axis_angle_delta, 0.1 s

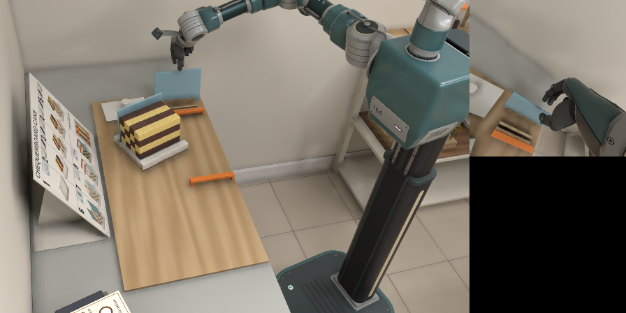R 367 -652 174, 0 0 -100, -20 -98 0, 24, tips 15 27 124, 24 67 125, 7 67 125, -10 40 66, -21 39 59. Base. Camera 975 659 1128, -41 -61 -68, -87 48 10

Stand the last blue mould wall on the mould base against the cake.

position: 0.0 -0.4 -2.4; rotation: -0.49 0.68 0.54 0.8; gripper: 1.5; thumb: 0.0 0.5 0.0; index: 0.0 -0.4 0.0; middle: 0.0 -0.5 0.0; ring: 0.0 0.0 0.0; little: 0.0 0.0 0.0
base: 0.0 0.0 0.0
